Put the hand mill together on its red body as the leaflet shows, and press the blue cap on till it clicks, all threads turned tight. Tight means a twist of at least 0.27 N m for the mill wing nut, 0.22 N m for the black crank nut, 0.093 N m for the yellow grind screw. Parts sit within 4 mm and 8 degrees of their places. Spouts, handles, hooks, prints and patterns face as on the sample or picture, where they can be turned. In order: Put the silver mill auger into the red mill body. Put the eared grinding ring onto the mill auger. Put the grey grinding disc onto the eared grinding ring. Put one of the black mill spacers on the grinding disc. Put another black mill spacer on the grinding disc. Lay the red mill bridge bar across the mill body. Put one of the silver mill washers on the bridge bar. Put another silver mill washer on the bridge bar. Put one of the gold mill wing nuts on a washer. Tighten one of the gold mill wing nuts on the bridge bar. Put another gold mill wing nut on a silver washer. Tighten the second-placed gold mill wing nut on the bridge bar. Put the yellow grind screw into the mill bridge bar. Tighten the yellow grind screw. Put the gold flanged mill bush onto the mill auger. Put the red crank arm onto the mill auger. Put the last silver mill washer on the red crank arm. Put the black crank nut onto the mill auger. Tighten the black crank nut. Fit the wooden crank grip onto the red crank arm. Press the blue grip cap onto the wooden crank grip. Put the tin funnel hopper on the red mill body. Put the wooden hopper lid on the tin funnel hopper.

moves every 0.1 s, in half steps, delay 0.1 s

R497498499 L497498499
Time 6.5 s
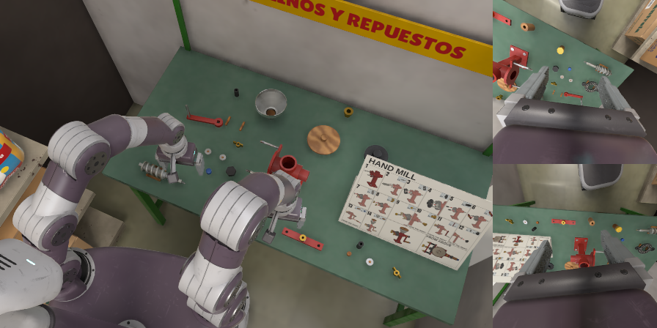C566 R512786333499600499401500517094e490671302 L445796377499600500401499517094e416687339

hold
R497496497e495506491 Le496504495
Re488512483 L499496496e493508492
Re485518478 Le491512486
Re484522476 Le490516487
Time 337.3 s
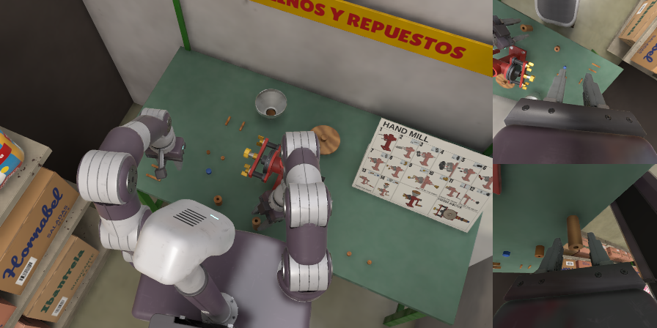C566 R497864356454587482535499406048e524744365 L439784374498600499401498514034e434681323

R492512496
hold
hold
R501498497500500500460
R501498497500500500460
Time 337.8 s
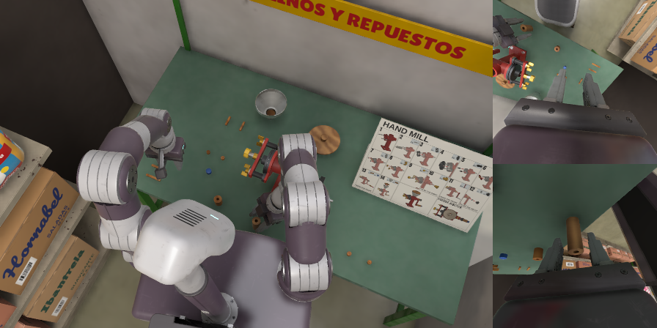C566 R495867356454587482535499406048e523747365 L439784374498600499401498514034e434681323

R499500498500500500461
hold
hold
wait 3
R499472498499502503500
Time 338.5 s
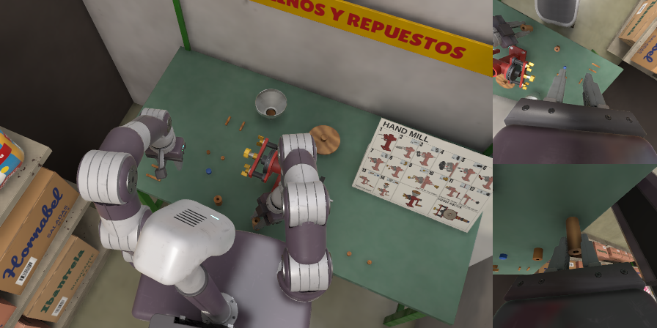C566 R495867355454587482535499406025e523747365 L439784374498600499401498514034e434681323

R502446499497510503500
R513436496485530505500
R527444492473550508500
R541458489464564511500
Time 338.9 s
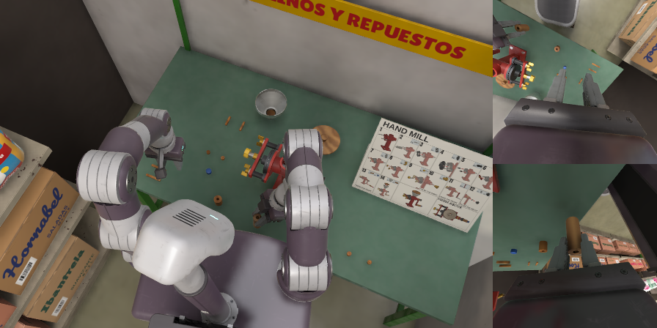C566 R497857355449584483520493402025e526740364 L439785374498600499401498514034e434681323

R549470489458570513500
R555480487455574516500
R557486488455574516500
R557492488457572516500
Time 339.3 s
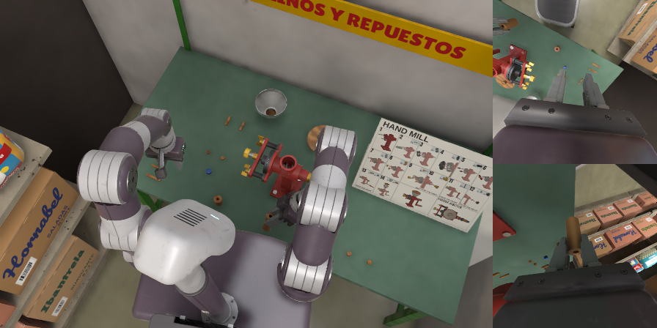C566 R507851353433574490473464411025e545738364 L439784374498600499401498514034e434681323

R559496488457570518500
R562498489458570521500
R564500490459568523500
R566502490461566523500
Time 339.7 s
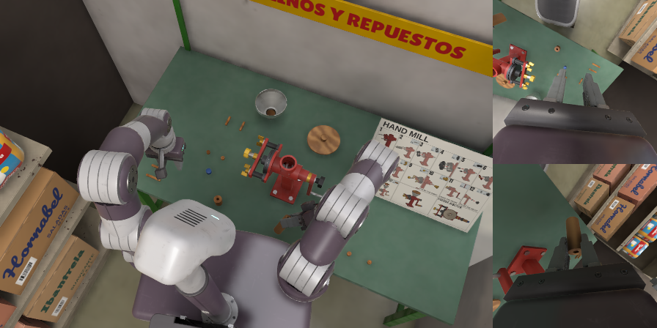C566 R520850351422562506444435449025e568744356 L439784374498600499401498514034e434681323

R570504491462566525500
R577506491462566526500
R584510488463566528500
R596514487463566530500
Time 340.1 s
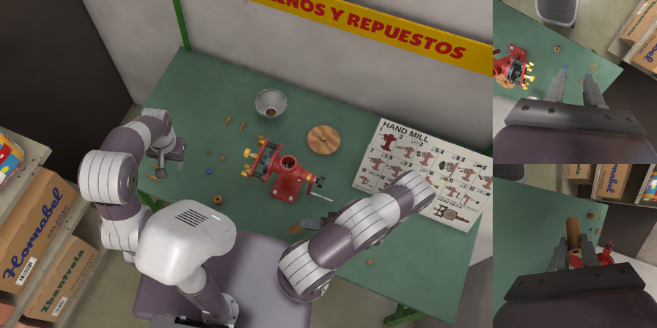C566 R535851350420552529445416498025e588752340 L439784374498600499401498514034e434681323

R606518484462564533500
R614522481463558535500
R619524479465552534500
R621526479466546534500
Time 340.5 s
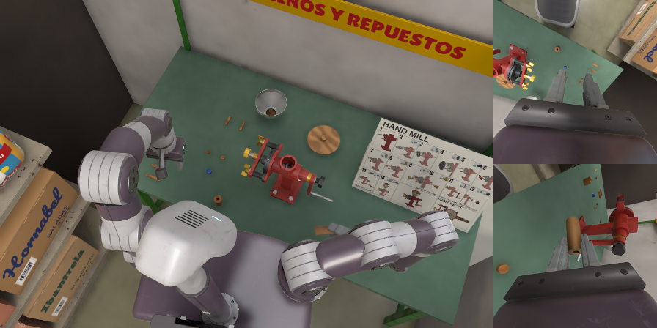C566 R558855346425543551476411540025e600760318 L439784374498600499401498514034e434681323

R619528479466542534500
R614528481468540533500
R600526484472536532500
R570518491480528529500
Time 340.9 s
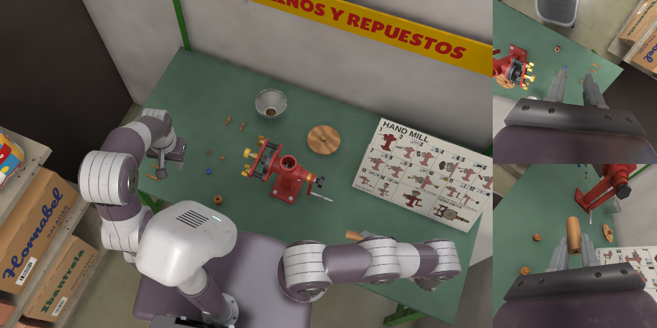C566 R582861342432538563513422561025e604771305 L439784374498600499401498514034e434681323

R541510496486520523500
R516502499493510513500
hold
R498498501
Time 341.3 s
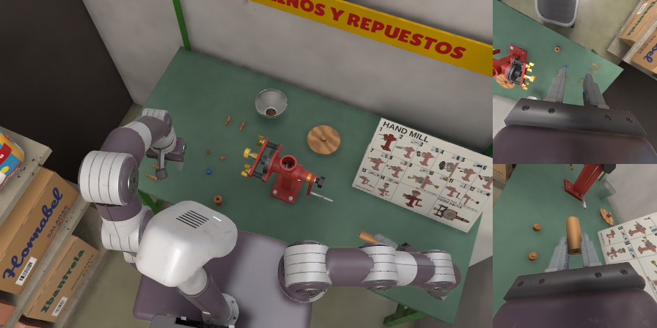C566 R590863340435534568531431565025e603779300 L439784374498600499401498514034e434681323

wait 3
R498498501
R499498503
hold
hold
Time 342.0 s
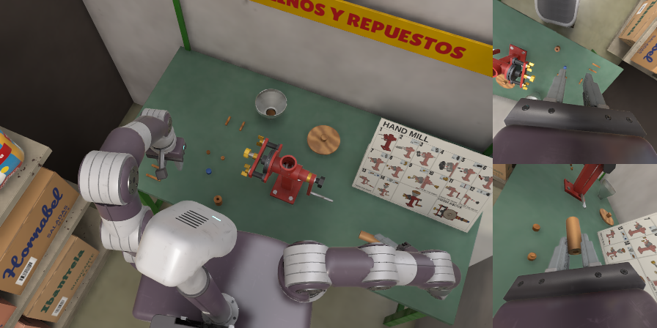C566 R590863341435534567531431565025e603779300 L439784374498600499401498514034e434681323

hold
B504502500
B514508500
B528517500
B539524500
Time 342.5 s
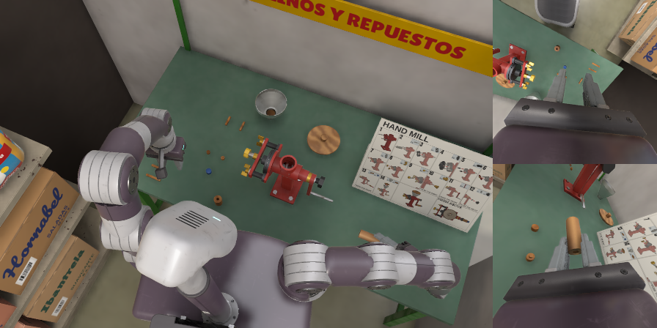C566 R590863342435534568531430565025e602779303 L439784375498600499401498514034e433681325

B544527500
B543525500
B534520500
B520512500
